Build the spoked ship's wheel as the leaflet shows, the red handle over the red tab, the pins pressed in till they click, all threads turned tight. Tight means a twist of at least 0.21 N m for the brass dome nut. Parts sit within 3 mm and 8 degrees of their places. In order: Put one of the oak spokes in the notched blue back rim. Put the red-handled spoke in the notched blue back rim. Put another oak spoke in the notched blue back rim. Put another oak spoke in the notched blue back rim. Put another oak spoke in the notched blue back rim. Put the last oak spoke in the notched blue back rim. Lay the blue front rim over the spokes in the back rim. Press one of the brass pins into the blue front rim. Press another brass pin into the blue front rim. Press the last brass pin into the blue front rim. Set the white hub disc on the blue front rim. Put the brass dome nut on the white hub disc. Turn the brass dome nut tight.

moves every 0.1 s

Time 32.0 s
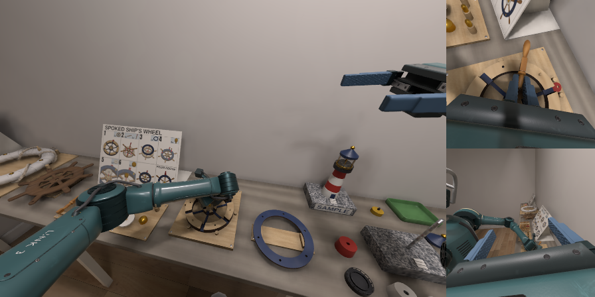C530 R556510315402507518517486598110e612576276 L476623357452577543567501574011e434569305

L500504500e502496502
L500505500e501496501
L500506499e502497501
L500507500e502497501
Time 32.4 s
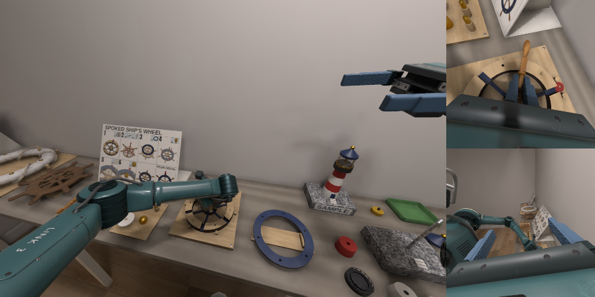C530 R556510315402507518517486598110e612576276 L476625357452577543567501574011e435567305

L500506500e502496502
L500505500e502496502
hold
hold
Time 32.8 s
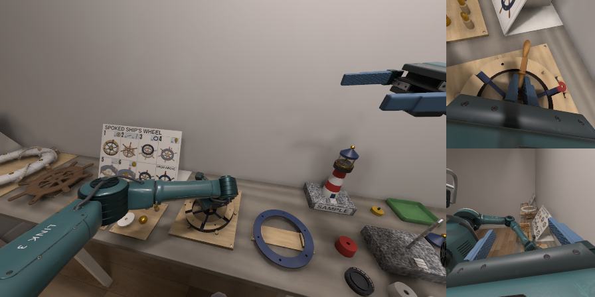C530 R556510315402507518517486598110e612576277 L476626358452577543567500574011e435565306

hold
L500502500500500500510
L500502500500500500509
hold
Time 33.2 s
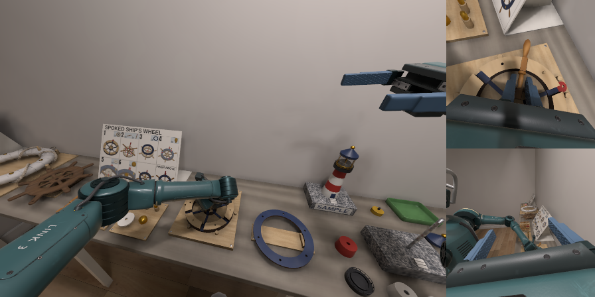C530 R556510315402507518517486598110e612576276 L476627358452576543567500574020e435566306

hold
L500495500
L500488500
L496479499500501500500
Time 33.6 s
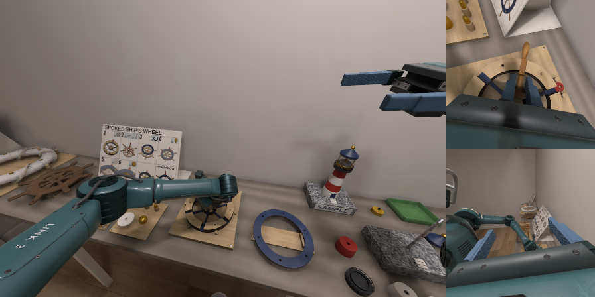C530 R556510315402507518517486598110e612576276 L476624357452577543567500574020e435565306

L489473498500503500500
L477474498500506500503
L464482497500510500500
L454491495499513500500
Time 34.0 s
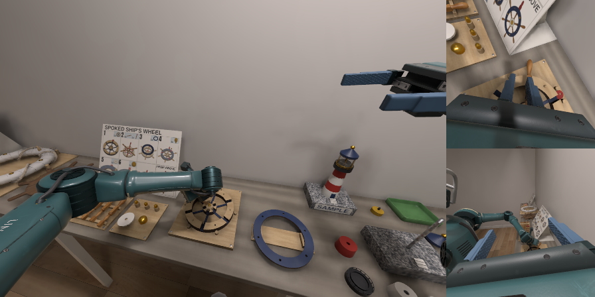C530 R556510315402507518517486598110e611576276 L464614356458577548576500565023e421558305

L448496494499514500500
L446498494500515500500
L447500494500515500500
L447500494500515500500e445488459
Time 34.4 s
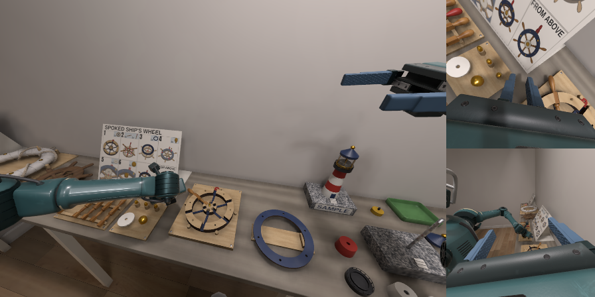C530 R556510315402507518517486598110e612576276 L441614354470577556588501547023e395554293

L446500494500515500500e450486455
L446499494500515500500
L447500494499515499500
L446499494499516499500
